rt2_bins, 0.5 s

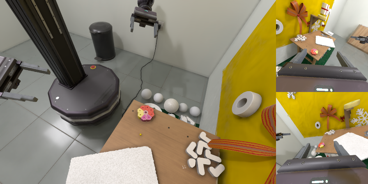R 260 -303 690, 89 40 -22, 34 -90 -27, 82. L 397 143 700, 40 -86 -31, -85 -47 22, 104. Camera 627 -394 969, -26 57 -78, 89 45 3

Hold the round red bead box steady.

0 185 164 125 99 145 166 238 162 74 123 177 127 80 14
